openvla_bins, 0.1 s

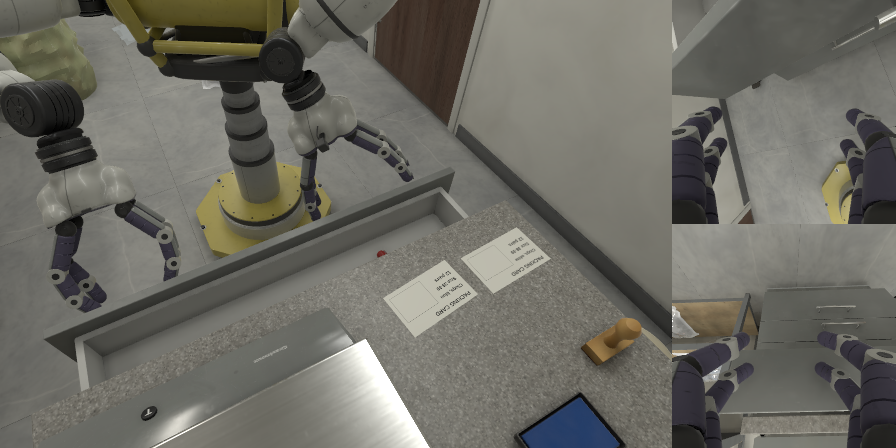R -387 115 783, 27 91 33, 89 -36 27, 112, tips 29 -69 235, 29 68 234, -29 68 234, -29 -68 234. L 51 -88 973, 45 70 55, -89 37 26, 202, tips 29 117 235, 29 -117 235, -29 -117 235, -29 117 234. Camera 1439, -1 -62 -79

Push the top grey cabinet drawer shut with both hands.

130 132 128 124 127 125 144 128 128 128 128 128 128 128 128 128 128 128 128 129 136 130 125 135 127 255 128 128 128 128 128 128 128 128 128 128 128 128
